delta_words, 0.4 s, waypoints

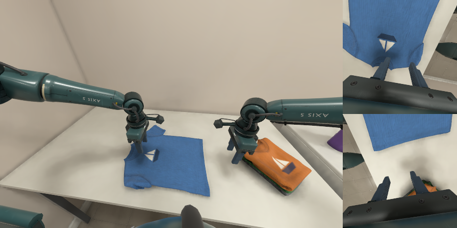R 244 393 281, 0 100 -1, 13 1 99, 52. L -125 395 329, 1 100 1, -12 1 -99, 49. Base. Head 8 35. Camera 1360, 0 57 82, 100 0 0

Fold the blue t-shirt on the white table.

R right 0 L right 0 B500559503
